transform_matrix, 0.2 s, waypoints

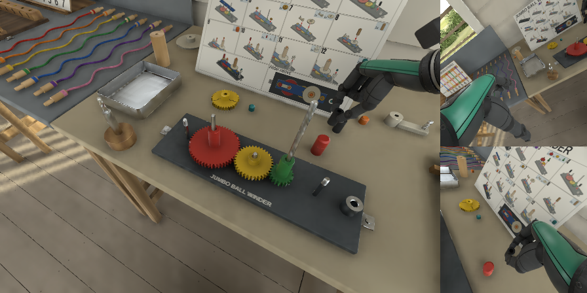R 524 -234 76, -2 33 -94, 100 7 0, 6, tips 15 31 124, 16 59 125, 6 45 65, -10 42 57, -22 41 52. L 423 448 304, -4 -9 -100, -90 44 -1, 96, tips 15 12 123, 21 -106 124, 4 -106 125, -13 -107 122, -28 -104 102. Base. Head 0 34. Camera 219 1 355, 61 0 -79, 0 -100 0
right matrix: -0.069 0.997 -0.024 0.524 0.940 0.073 0.334 -0.234 0.335 0.001 -0.942 0.076; gripper: 0.006; thumb: 0.015 0.031 0.124; index: 0.016 0.059 0.125; middle: 0.006 0.045 0.065; ring: -0.010 0.042 0.057; little: -0.022 0.041 0.052
left matrix: -0.434 -0.900 -0.038 0.423 -0.896 0.436 -0.089 0.448 0.097 -0.005 -0.995 0.304; gripper: 0.096; thumb: 0.015 0.012 0.123; index: 0.021 -0.106 0.124; middle: 0.004 -0.106 0.125; ring: -0.013 -0.107 0.122; little: -0.028 -0.104 0.102
base: 0.000 0.000 0.000
head: 0.001 0.601

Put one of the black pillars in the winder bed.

right matrix: -0.071 0.997 -0.024 0.523 0.940 0.075 0.333 -0.235 0.334 0.001 -0.943 0.076; gripper: 0.000; thumb: 0.015 0.039 0.123; index: 0.017 0.053 0.123; middle: 0.006 0.044 0.064; ring: -0.010 0.041 0.058; little: -0.021 0.041 0.053
left matrix: -0.434 -0.900 -0.037 0.423 -0.896 0.436 -0.089 0.448 0.096 -0.005 -0.995 0.305
base: -0.012 -0.004 -0.001
